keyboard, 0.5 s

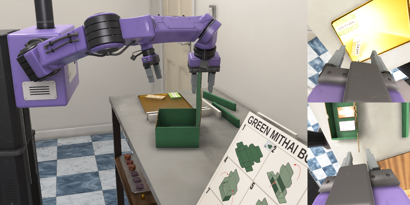R 150 304 1219, -1 95 31, 100 0 5, 43. L -3 424 1945, 23 97 -11, -44 0 -90, 80. Base. Camera 539, -1 27 96, 100 3 0

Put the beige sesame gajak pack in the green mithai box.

L> a1 f67 q1 x6
